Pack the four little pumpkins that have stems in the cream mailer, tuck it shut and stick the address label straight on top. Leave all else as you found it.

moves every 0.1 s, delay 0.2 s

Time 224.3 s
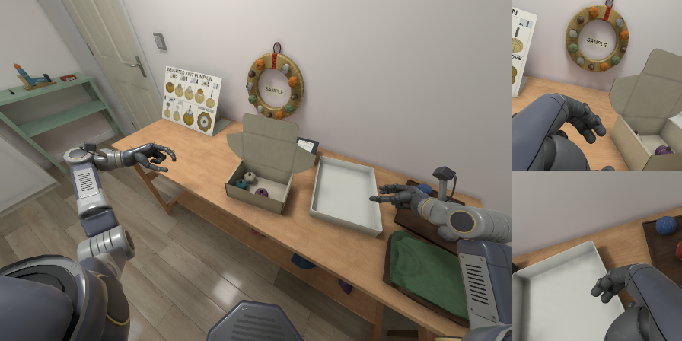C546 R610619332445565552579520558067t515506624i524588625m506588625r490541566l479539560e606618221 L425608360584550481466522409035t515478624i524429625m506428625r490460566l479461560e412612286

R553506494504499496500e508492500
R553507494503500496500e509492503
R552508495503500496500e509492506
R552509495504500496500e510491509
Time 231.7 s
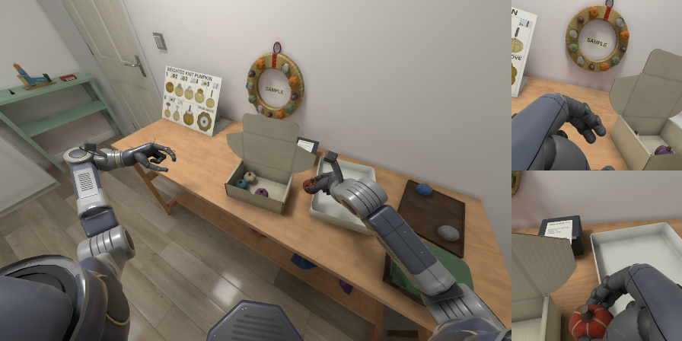C546 R550618343452578540573511567030t515523625i524567626m507568626r490541565l478539559e607615254 L425608360584550481466522409035t515478624i524429625m506428625r490460566l479461560e412612286

R452498523501503496500e466484552
R453497525501502496500e462482547
R454498526501502496500e459481542
R455500526501503496500e457482536
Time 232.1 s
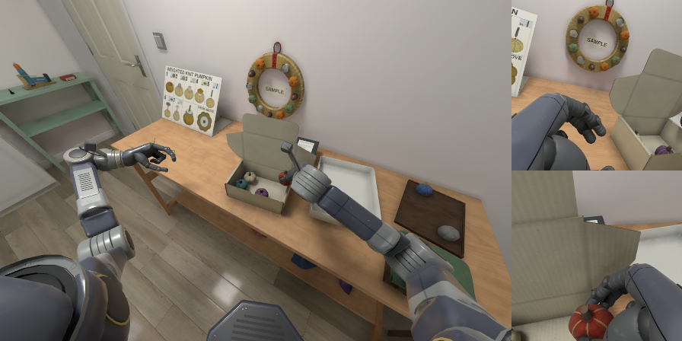C546 R529618352458581542577506564030t515523625i524567626m507568626r490541565l478539559e595609278 L425608360584550481466522409035t515478624i524429625m506428625r490460566l479461560e412612286

R462511522501502496500e462489524
R471523516501501497500e471498511
R485534508e484508499
R496540502e495514492
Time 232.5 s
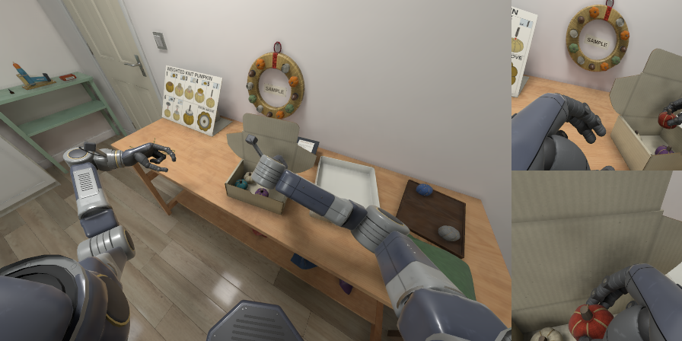C546 R512621363465583544579501561030t515523625i524567626m507568626r490541565l478539559e578602293 L425608360585550481466522409035t515478624i524429625m506428625r490460566l479461560e413612286

R501538499500500500500
R502530498
R501523498
R501517499
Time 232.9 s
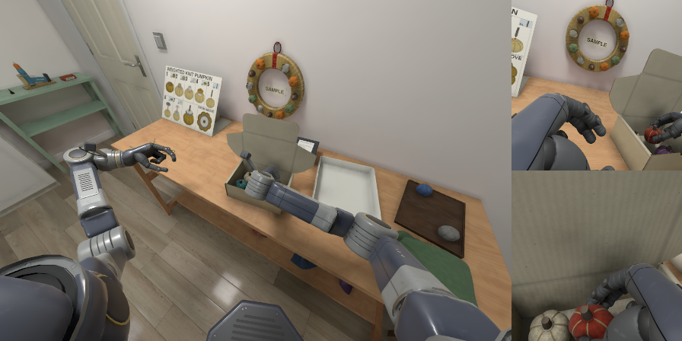C546 R509637365466583544579500561030t515523625i524567626m507568626r490541565l478539559e573606291 L425608360584550481466522409035t515478624i524429625m506428625r490460566l479461560e412612286

R501509499
hold
hold
hold
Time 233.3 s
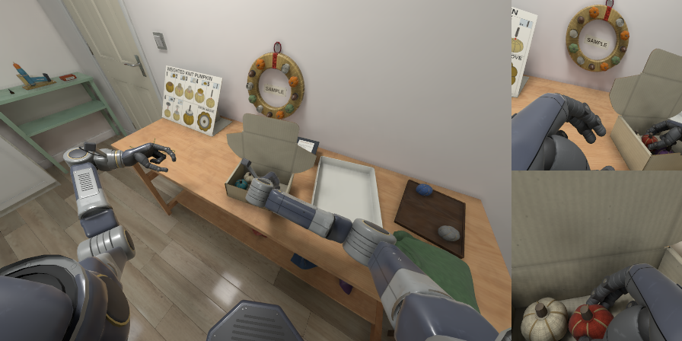C546 R509643365466583544579500561030t515523625i524567626m507568626r490541565l478539559e573610288 L425608360584550481466522409035t515478624i524429625m506428625r490460566l479461560e413612286

hold
hold
R502499499
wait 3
Rt500502499i500500499m500500499 L505496501500499500500
R501498499t500495500i500508500m500508500 L509494503500498500500
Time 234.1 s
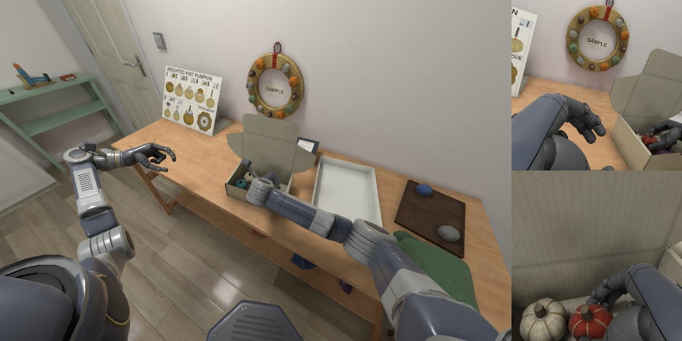C546 R510643365466583544579500561030t515523625i524567626m507568626r490541565l478539559e573610288 L425608360584550481466522409035t515478624i524429625m506428625r490460566l479461560e413612286

Rt500486500i500517500m500516500r500500501 L514492504500498501500
R501497499t500485500i499518500m499517499 L517490506500498501500
R501497499t500487499m499512498 L520488508500497500500
R501496499t500494499m500505499 L523486509500496500500
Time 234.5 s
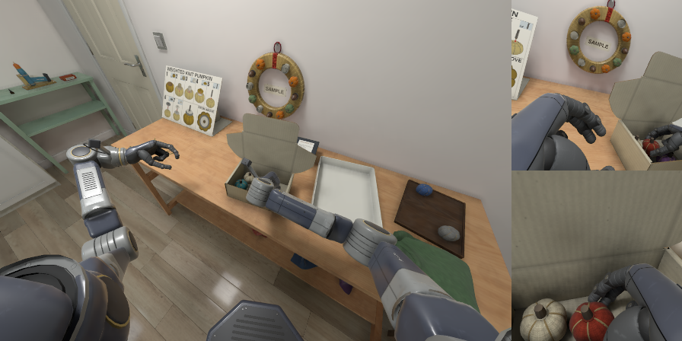C546 R510643365466583544579500561051t515514625i524579626m507580626r490541566l478539559e574610288 L429606362585551483468522408035t515478624i524429625m506428625r490460566l479461560e414613286

R501490499t500498500e501494504 L526484510500495501500
R501483499e501492506 L528483511500495501500
R500477499t500501500e500491507 L529483512500495501500
R500472498e500490508 L529483512500495501500
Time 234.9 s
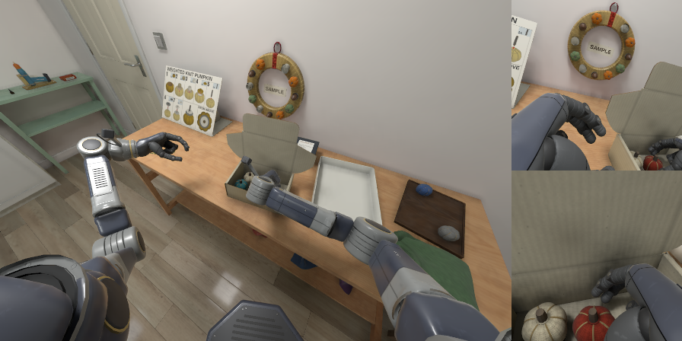C546 R510640365466583544579500561068t515505624i523588626m507588625r490541566l478539559e574609289 L439600367585551488474522406035t515478624i524429625m506428625r490460566l479461560e418615287

R502464497500499500500e502486509 L528483512500495501500
R504460495500497498500e505485509 L528483512501495501500
R509468491501492496500e514489503 L529483512501495501500e505498506
R513481485501487494500 L529483512500495501500
